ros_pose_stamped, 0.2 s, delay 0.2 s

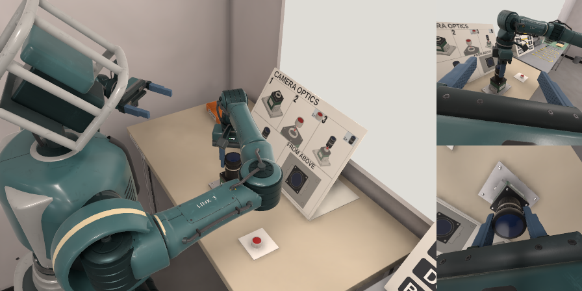R 465 76 122, 1 0 -100, -79 61 0, 49. L 316 250 280, 59 -80 -7, -81 -59 -4, 110. Base. Camera 17 -680 854, 37 70 -60, 88 -48 -2
right_pose: {position: {x: 0.4647, y: 0.0762, z: 0.1218}, orientation: {x: -0.441, y: 0.897, z: 0.000, w: 0.003}}
right_gripper: {position: 0.0488}
left_pose: {position: {x: 0.3163, y: 0.2499, z: 0.2797}, orientation: {x: 0.646, y: -0.343, z: 0.614, w: 0.297}}
left_gripper: {position: 0.1100}
base: {forward: 0.0000, left: 0.0000, turn_left: 0.000}

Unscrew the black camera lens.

right_pose: {position: {x: 0.4639, y: 0.0755, z: 0.1217}, orientation: {x: -0.415, y: 0.910, z: 0.000, w: 0.003}}
right_gripper: {position: 0.0381}
left_pose: {position: {x: 0.3162, y: 0.2497, z: 0.2799}, orientation: {x: 0.646, y: -0.343, z: 0.614, w: 0.297}}
base: {forward: -0.0001, left: 0.0000, turn_left: 0.000}
